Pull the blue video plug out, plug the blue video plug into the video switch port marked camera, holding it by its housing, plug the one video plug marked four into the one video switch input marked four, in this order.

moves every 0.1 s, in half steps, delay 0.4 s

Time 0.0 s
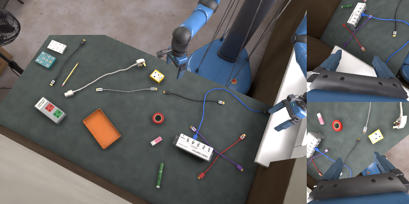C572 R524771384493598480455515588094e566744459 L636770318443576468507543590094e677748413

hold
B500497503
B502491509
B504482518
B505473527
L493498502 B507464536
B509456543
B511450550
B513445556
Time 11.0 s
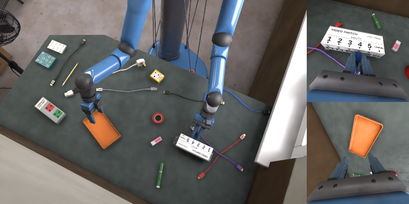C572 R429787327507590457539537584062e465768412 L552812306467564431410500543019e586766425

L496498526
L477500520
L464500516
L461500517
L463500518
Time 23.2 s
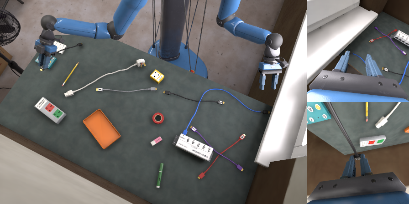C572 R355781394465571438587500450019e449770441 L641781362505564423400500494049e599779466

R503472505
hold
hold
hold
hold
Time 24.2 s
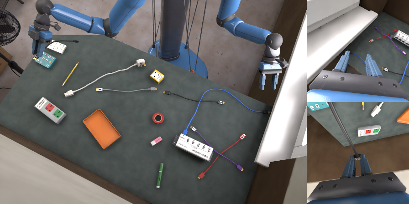C572 R358758398464567435587500451019e443766442 L641781362505564423400500494049e599779466

hold
hold
hold
hold
hold
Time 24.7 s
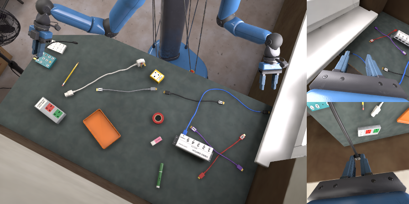C572 R358758398464567435587500451019e443766443 L641781362505564423400500494049e599779466

hold
hold
hold
hold
hold
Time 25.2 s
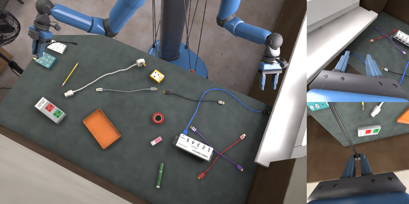C572 R358758398464567435587500451019e443766443 L641781362505564423400500494049e599779466

hold
hold
R519488487
R540478473
R561472458498498499500
R578472447
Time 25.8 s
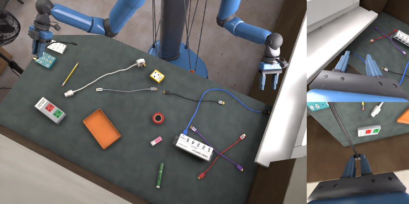C572 R358758398464567435587500451019e443766443 L641781362505564423400500494049e599779466

R592480435
R603488426500498500500
R608494423
R610498424
R610500424498498499500
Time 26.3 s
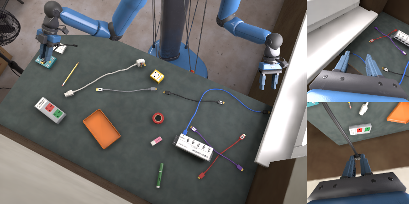C572 R373752387464567435587499451019e448769439 L641781362505564423400500494049e599779466

R610498424
R610498424499498502500
R611500428
R615500434498498499500
R618500437
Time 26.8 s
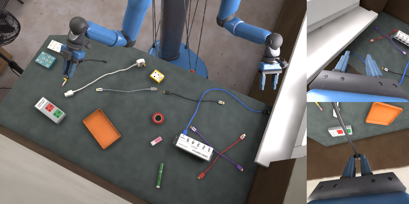C572 R403751366464566434588499452019e464774432 L641781362505564423400500494049e599779466

R620500444498496499500
R623500449
R628498454
R630498461
R630500466500498500500
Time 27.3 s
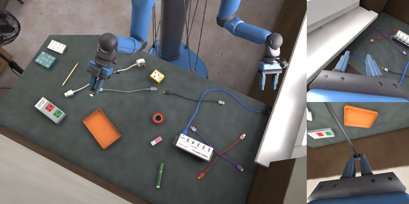C572 R432751348464565434588500452019e478776428 L641781362505564423400500494049e599779466

R631500470
R631500476500496500500
R632500481
R634500486
R633500490
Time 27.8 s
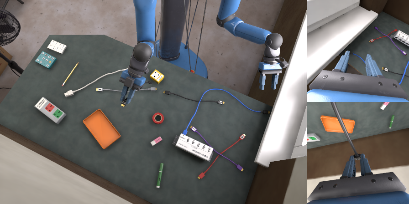C572 R471751335464565433588500453019e489776424 L641781362505564423400500494049e599779466

R633500491498498499500
R634500494
R633500496
R632500493500496500500
R631508491
